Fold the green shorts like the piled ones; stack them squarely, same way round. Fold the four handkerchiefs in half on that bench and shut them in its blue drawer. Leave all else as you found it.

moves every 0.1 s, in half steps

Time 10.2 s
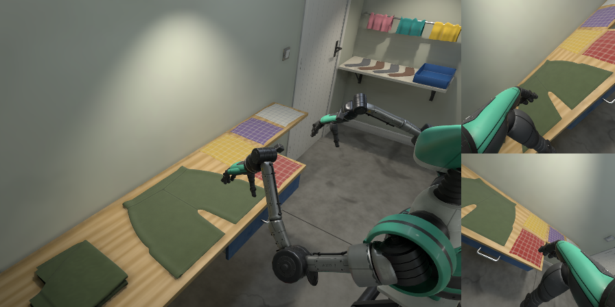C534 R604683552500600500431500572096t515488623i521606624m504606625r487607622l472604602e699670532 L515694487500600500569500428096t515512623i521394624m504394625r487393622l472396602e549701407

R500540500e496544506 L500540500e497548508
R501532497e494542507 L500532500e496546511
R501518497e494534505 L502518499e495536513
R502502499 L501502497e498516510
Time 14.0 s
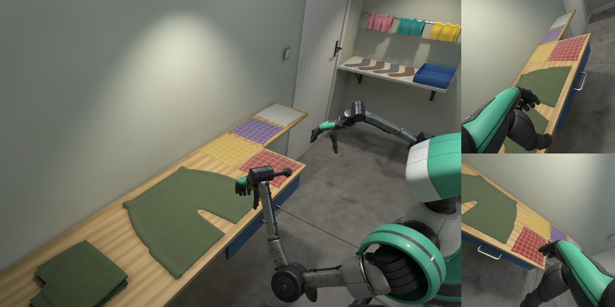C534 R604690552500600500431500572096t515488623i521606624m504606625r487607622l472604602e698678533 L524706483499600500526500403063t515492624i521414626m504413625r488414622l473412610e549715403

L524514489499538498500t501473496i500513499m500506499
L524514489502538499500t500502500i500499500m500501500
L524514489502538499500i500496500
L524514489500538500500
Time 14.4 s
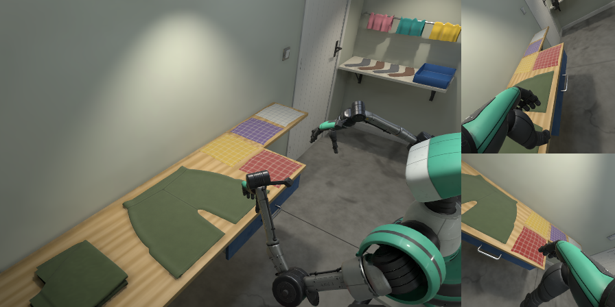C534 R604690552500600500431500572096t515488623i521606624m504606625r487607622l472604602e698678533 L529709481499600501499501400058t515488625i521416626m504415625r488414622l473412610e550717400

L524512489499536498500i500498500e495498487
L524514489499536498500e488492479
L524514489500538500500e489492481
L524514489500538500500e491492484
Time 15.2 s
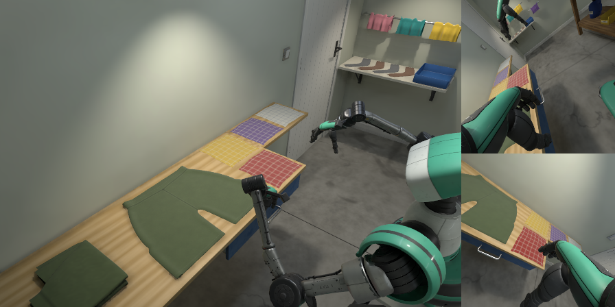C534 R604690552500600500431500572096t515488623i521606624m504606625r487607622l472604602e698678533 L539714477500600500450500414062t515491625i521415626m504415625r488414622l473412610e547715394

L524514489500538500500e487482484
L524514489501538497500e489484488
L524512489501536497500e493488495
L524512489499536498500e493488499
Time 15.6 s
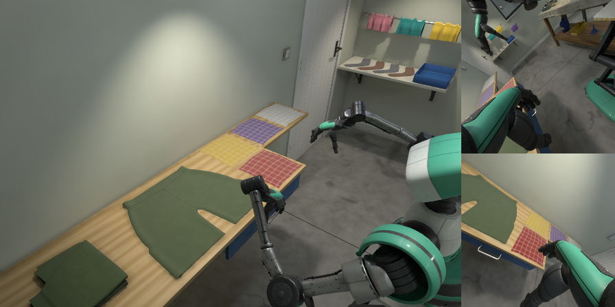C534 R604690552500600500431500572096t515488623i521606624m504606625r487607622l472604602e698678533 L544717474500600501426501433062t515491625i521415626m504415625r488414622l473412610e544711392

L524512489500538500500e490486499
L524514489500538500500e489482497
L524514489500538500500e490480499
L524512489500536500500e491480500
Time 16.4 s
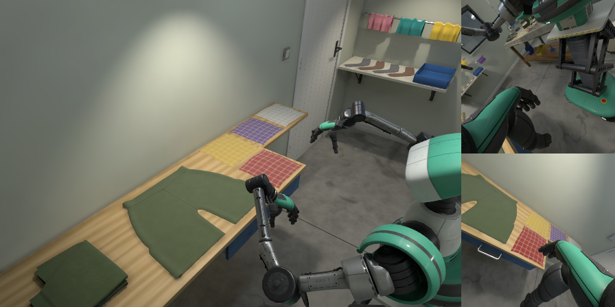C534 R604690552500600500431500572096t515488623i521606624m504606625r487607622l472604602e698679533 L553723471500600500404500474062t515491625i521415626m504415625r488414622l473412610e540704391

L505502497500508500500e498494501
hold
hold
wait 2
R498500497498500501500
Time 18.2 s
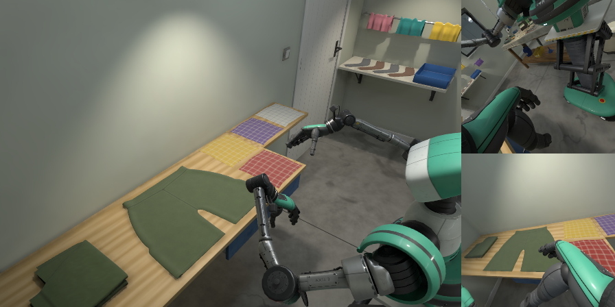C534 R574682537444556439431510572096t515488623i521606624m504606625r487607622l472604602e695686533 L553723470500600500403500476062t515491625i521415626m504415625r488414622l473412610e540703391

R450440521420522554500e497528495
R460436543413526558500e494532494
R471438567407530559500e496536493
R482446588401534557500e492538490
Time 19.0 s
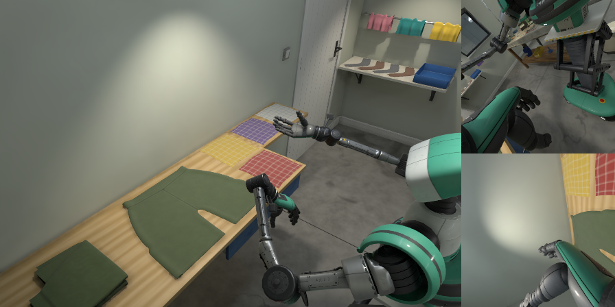C534 R564664569431428493435557550096t515488623i521606624m504606625r487607622l472604602e689701529 L553723470500600500403500476062t515491625i521415626m504415625r488414622l473412610e540703391

R502598581373532548500e466556476
R507640570370536543500
R515676551369540536500
R525698532369546532500e468548467
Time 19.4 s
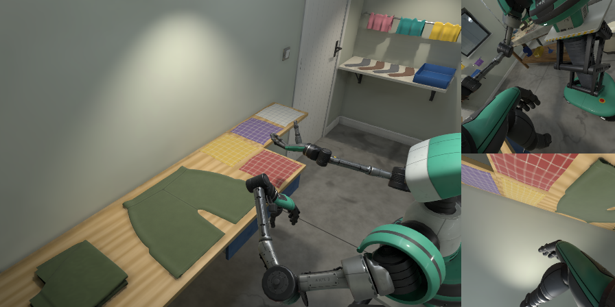C534 R567694586462443573424564511096t515488623i521606624m504606625r487607622l472604602e683713523 L553723470500600500403500476062t515491625i521415626m504415625r488414622l473412610e540703391

R534700520368552530500e467532473
R540666514373554532500e464512485
R539614517384554535500e464492502
R533558518397552537500e466472512
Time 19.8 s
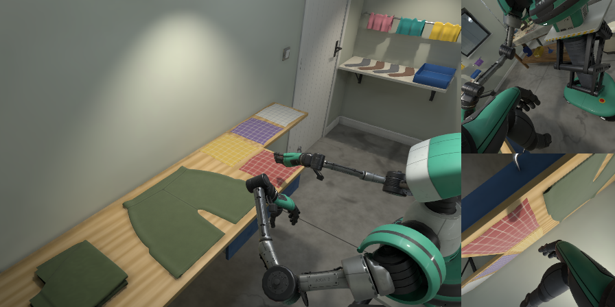C534 R577728591501518598411544493096t515488623i521606624m504606625r487607622l472604602e676716520 L553723470500600500403500476062t515491625i521415626m504415625r488414622l473412610e540703391

R525520516406550541500e467462519
R516496505415548541500e471456521
R509486491419544536500e474456519
R503474480424540533500e477456517
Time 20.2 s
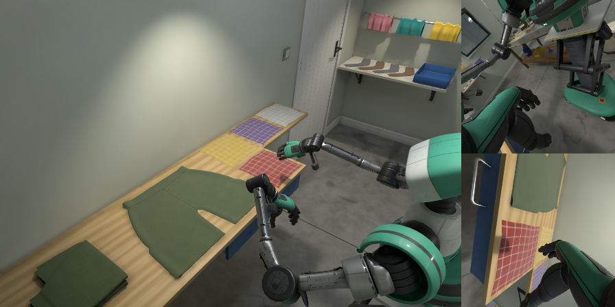C534 R580730590517567572402520504096t515488623i521606624m504606625r487607622l472604602e670708524 L553723470500600500403500476062t515491625i521415626m504415625r488414622l473412610e540703391

R495466471428534531500e480458513
R490464466435528527500e481462511
R484460463444520522500e483464510
R481464462451514518500e482468508
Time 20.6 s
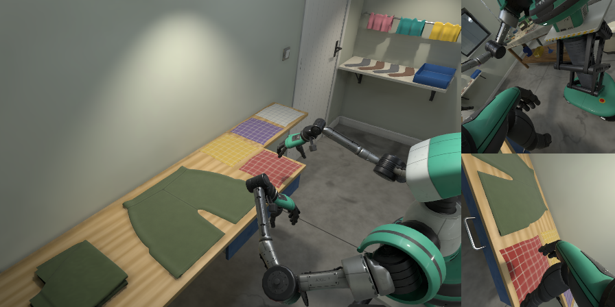C534 R577723581510596525402505520096t515488623i521606624m504606625r487607622l472604602e666700526 L553723470500600500403500476062t515491625i521415626m504415625r488414622l473412610e540703391

R475470464459508513500e483474503
R474476469467504511500e482476501
R474484473476500511500e486480503
R475486480484496509500e487484501
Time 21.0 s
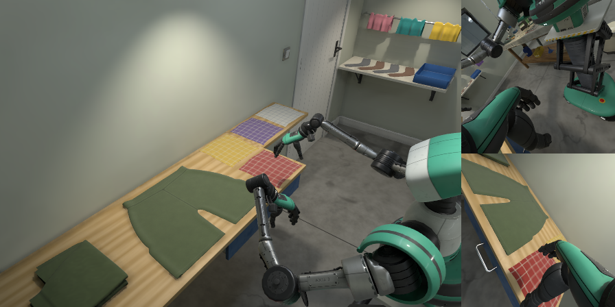C534 R572719574502600504402501521096t515488623i521606624m504606625r487607622l472604602e663695527 L553723470500600500403500476062t515491625i521415626m504415625r488414622l473412610e540703391

R480492484490496506500e488490500
R487494489493498504500e492494498
Re497498499
R497498499
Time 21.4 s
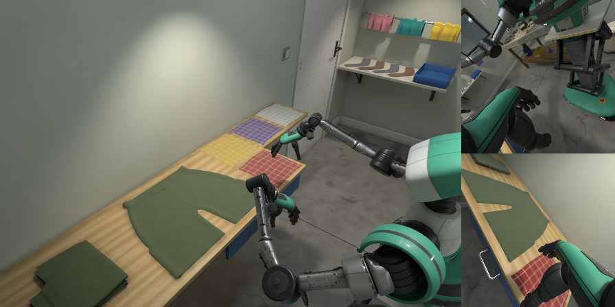C534 R569718572500600500402500519096t515488623i521606624m504606625r487607622l472604602e661693527 L553722470500600500403500476062t515491625i521415626m504415625r488414622l473412610e540703391

hold
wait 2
B501500501
R502498499 B503499504
B506499508
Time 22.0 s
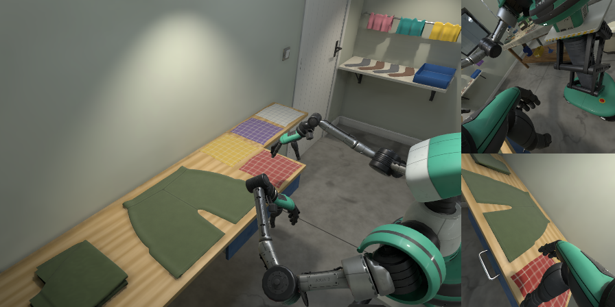C534 R568718571500600500402500519096t515488623i521606624m504606625r487607622l472604602e660693527 L553722470500600500403500475062t515491625i521415626m504415625r488414622l473412610e540703391

B510498512
B514497516
B517497521
B520497525
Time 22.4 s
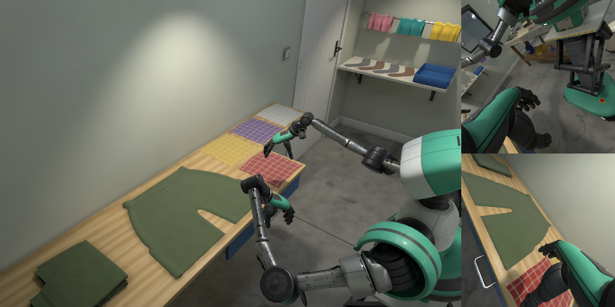C534 R558718572500600500401500514096t515488623i521606624m504606625r487607622l472604602e652693532 L548722470500600500404500471062t515491625i521415626m504415625r488414622l473412610e538703391

B524496529
B527495533
B529495536
B532494539
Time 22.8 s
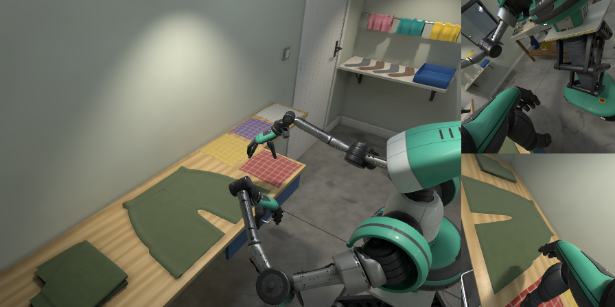C534 R538718572500600500400500505096t515488623i521606624m504606625r487607622l472604602e635693540 L537723469500600500407500462062t515491625i521415626m504415625r488414622l473412610e535703389

B534494542
B536494545
B538494547
B540493549
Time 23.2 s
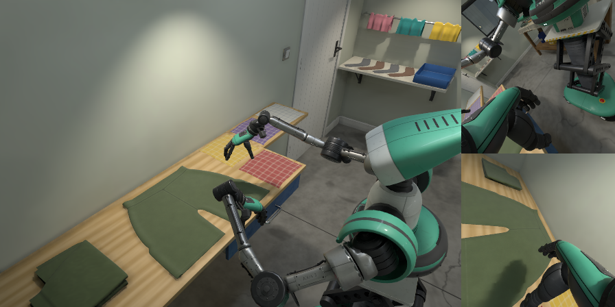C534 R511718568500600500400500493096t515488623i521606624m504606625r487607622l472604602e611693550 L523722466500600500413500451062t515491625i521415626m504415625r488414622l473412610e531703387

B541493550
B542493551
R500500500 B543494552
B543493553
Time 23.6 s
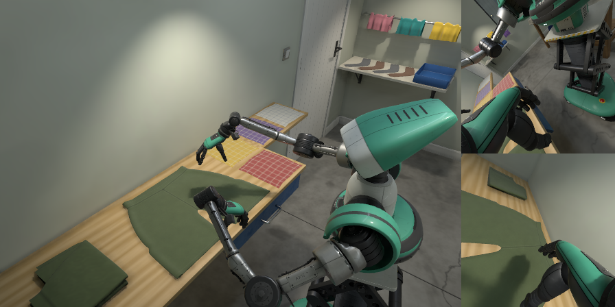C534 R480718560500600500402500478096t515488623i521606624m504606625r487607622l472604602e582693556 L506723461500600500421500439062t515491625i521415626m504415625r488414622l473412610e526703383

B543493552
B542493552
B542494551
B541493550
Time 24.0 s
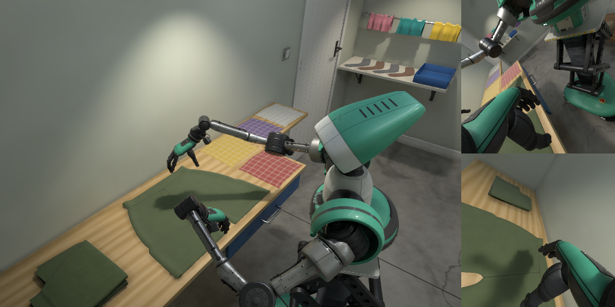C534 R450718547500600500407500464096t515488623i521606624m504606625r487607622l472604602e551693558 L491723453500600500431500428062t515491625i521415626m504415625r488414622l473412610e522703379

B540494548
B538494547
B536494545
B534494542
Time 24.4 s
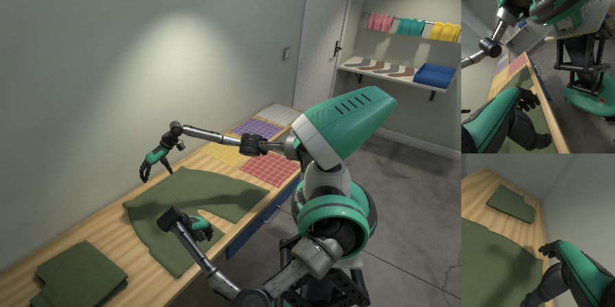C534 R424718531500600500413500451096t515488623i521606624m504606625r487607622l472604602e523693556 L478723444500600500442500419062t515491625i521415626m504415625r488414622l473412610e519703375

B532495539
B529495536
B526495532
B524495529
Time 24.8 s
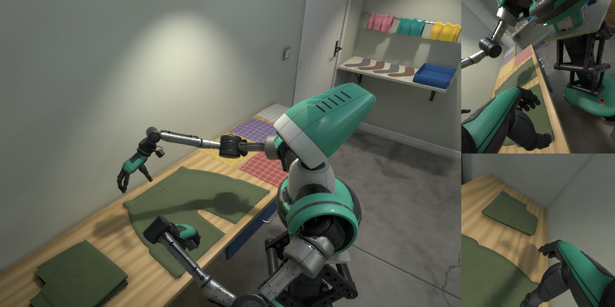C534 R406718517500600500418500442096t515488623i521606624m504606625r487607622l472604602e502693552 L468723435500600500450500413062t515491625i521415626m504415625r488414622l473412610e517703371

B521496525
B517497521
B513498516
B510498513
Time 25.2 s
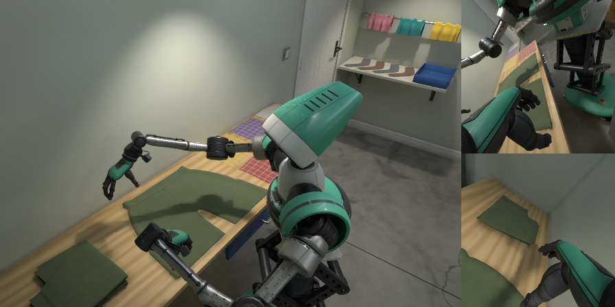C534 R396718507500600500422500437096t515488623i521606624m504606625r487607622l472604602e490693549 L463723430500600500456500410062t515491625i521415626m504415625r488414622l473412610e516703369

B506499508
B503499504
hold
hold
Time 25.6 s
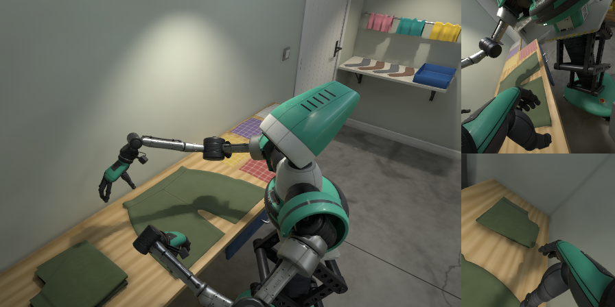C534 R394718505500600500423500436096t515488623i521606624m504606625r487607622l472604602e487693548 L463723429500600500457500409062t515491625i521415626m504415625r488414622l473412610e516703369

hold
hold
E499500
E484503
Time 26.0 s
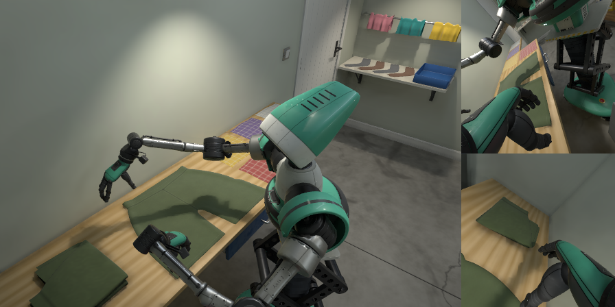C534 R394718505500600500423500436096t515488623i521606624m504606625r487607622l472604602e487693548 L463723429500600500457500410062t515491625i521415626m504415625r488414622l473412610e516703369

E456510
E426517
E408521
E413519
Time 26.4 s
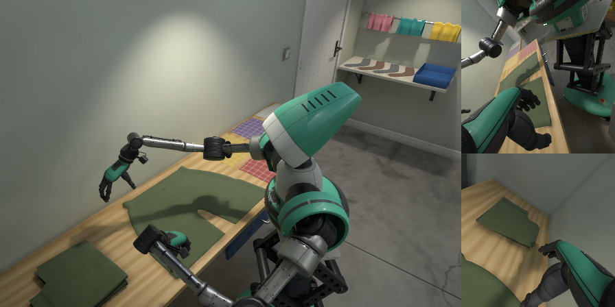C534 R394718505500600500423500436096t515488623i521606624m504606625r487607622l472604602e487693548 L463723429500600500457500410062t515491625i521415626m504415625r488414622l473412610e516703369

E440513
hold
hold
hold
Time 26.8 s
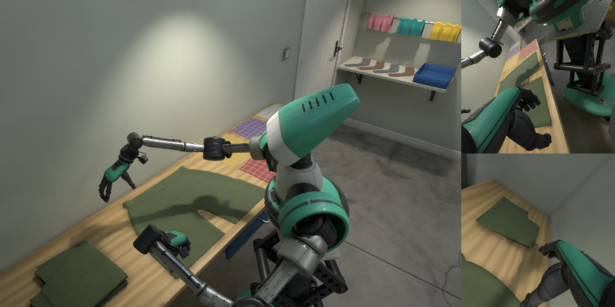C534 R394718505500600500423500436096t515488623i521606624m504606625r487607622l472604602e487693548 L463723429500600500457500410062t515491625i521415626m504415625r488414622l473412610e516703369

hold
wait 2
R500504506t500502501i500498501m500498500r500498500l500499501 L500504504
R501512512500498500500t500507501i500493501m500492500r500492500l500495503 L499510510500502500500
R501520520502496502500t500511501i500489501m500488500r500488500l500492504 L495518516500504500500
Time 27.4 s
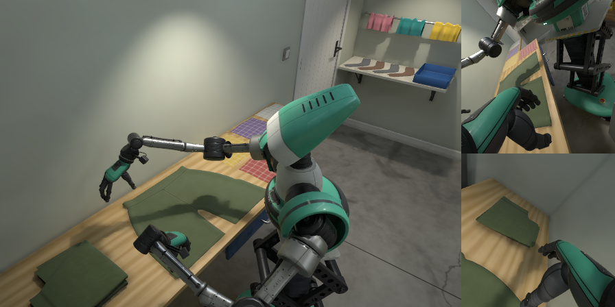C534 R394719506500600500423500436096t515491624i521602625m504603625r488603622l472603603e487694548 L463724429500600500457500410062t515491625i521415626m504415625r488414622l473412610e515704369

R502528528t500512500i500487500m500488500r500488500l500492504 L493524520500506500500
R502534534502496502500t500512500i500489500m500488500r500488500l501492504 L494528524500506500500
R500538536502496502500t500505500i500498500m500498500r500494500l501494503 L492532529500508500500
R501540538502494504500t500519500i500491500m500494500r500495500l501493502 L492534529500508500500
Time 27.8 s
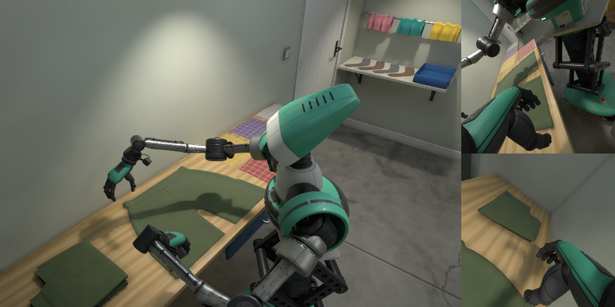C534 R394726512499600502425500434069t515505624i521589625m504589625r488589622l473592608e489697551 L461729434500600500453500412062t515491625i521415626m504415625r488414622l473412610e513706373

R501538540502494504500t500503500i500497500l500498501 L492534529500508500500
R503538540502494504500t500513499i500493500l500498500 L492536529500508500500
R503538540504496502500t500494500i500501500 L492534531500508502500
R503540538504494502500 L492534531500506502500
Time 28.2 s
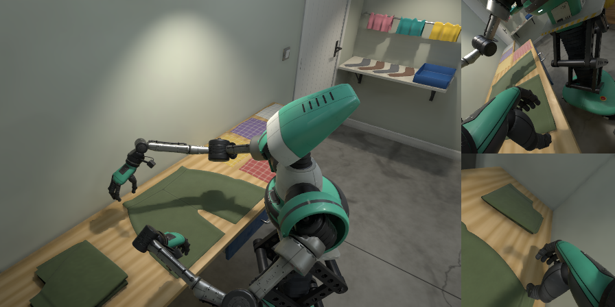C534 R394734521496600504428500431054t515515624i521583626m504586625r488587622l473588609e492700555 L459737441500600500448500415062t515491625i521415626m504415625r488414622l473412610e511708378

R501540538502494504500 L492534529500506500500
R501540538502494504500 L492534529500508500500
R501538538502496502500 L492534529500508500500
R502534534502496502500 L492530527500506500500
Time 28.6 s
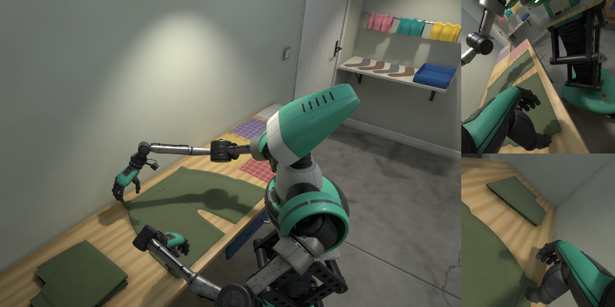C534 R394742529494600505431500428062t515508625i521585626m504586625r488586622l473588609e494703557 L457744447500600500444500417062t515491625i521415626m504415625r488414622l473412610e508710384

R502530530502496502500 L494528522500506502500
R501522522502496502500 L495520516500504502500
R501516516 L497514512500504500500
hold
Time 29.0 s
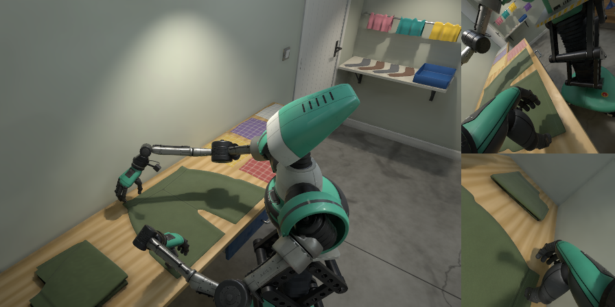C534 R395747533493600506433500426062t515508625i521585626m504586625r488586622l473588609e495704558 L456748450500600500441500419062t515491625i521415626m504415625r488414622l473412610e507711388

R500502504
hold
hold
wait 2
R500504500 L500504500
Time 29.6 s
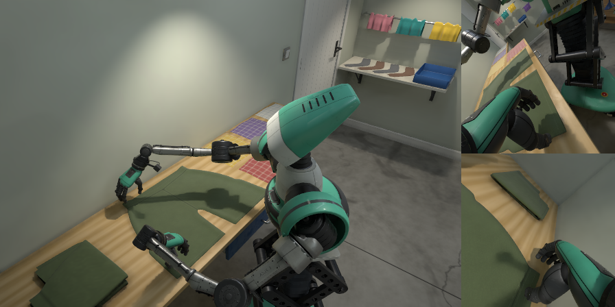C534 R395748534493600507433500426062t515508625i521585626m504586625r488586622l473588609e495704558 L456749451500600500440500420062t515491625i521415626m504415625r488414622l473412610e507711388

R500508500 L500508500
R500514500 L502512502
R500518500 L502516500
R498522500 L502522500
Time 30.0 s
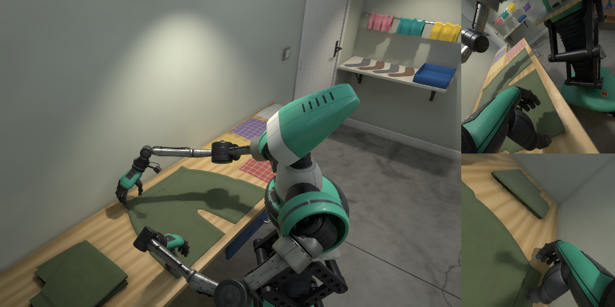C534 R394750534493600507432500426062t515508625i521585626m504586625r488586622l473588609e495705557 L456751451500600500440500420062t515491625i521415626m504415625r488414622l473412610e507712388

R498524500 L500524500
R498524500 L500522502
R498522502 L500518500
R498516502 L500514500500500502500
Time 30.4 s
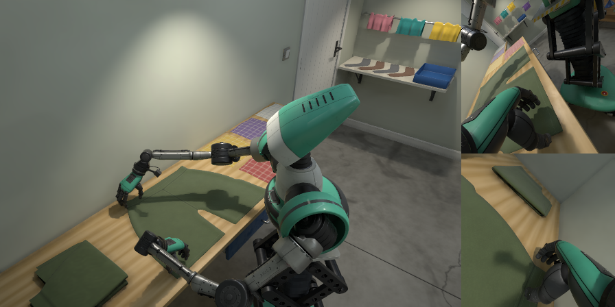C534 R394756535493600506433500426062t515508625i521585626m504586625r488586622l473588609e494705555 L456756451500600500440500420062t515491625i521415626m504415625r488414622l473412610e508713389

R500510500 L500510500
R500504500
hold
hold
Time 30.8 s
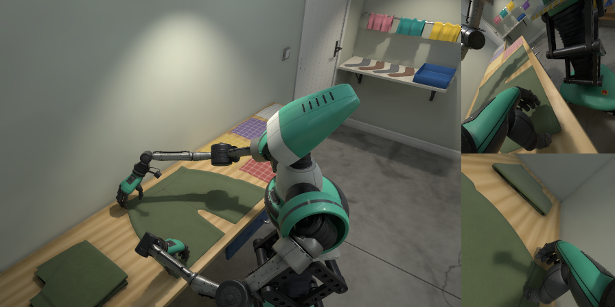C534 R394757535493600507432500426062t515508625i521585626m504586625r488586622l473588609e494706555 L456757451500600500440500420062t515491625i521415626m504415625r488414622l473412610e508714389

hold
R500500500 L502500500
R500504500 L502504500
R500506500 L500506500
R500506500 L500506500
